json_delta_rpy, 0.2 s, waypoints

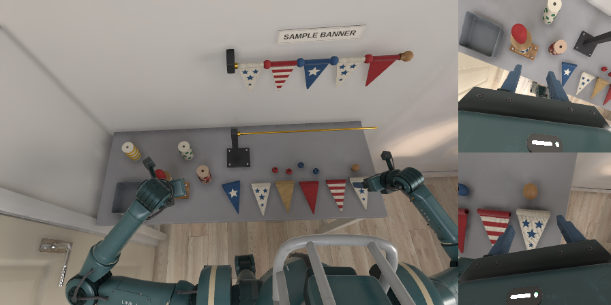R 428 -344 51, 30 9 -95, 30 -95 1, 86. L 364 363 243, 35 7 -94, 19 -98 0, 52. Base. Camera 136 146 990, 42 4 -91, -2 -100 -5

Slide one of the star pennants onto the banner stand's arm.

{"right": {"position": {"x": 7.8, "y": 2.8, "z": -18.0}, "rotation": {"roll": 0.1, "pitch": 0.0, "yaw": 0.0}}, "left": {"position": {"x": 0.1, "y": 0.0, "z": 0.0}}, "base": {"forward": -0.1, "left": -0.1, "turn_left": 0.0}}
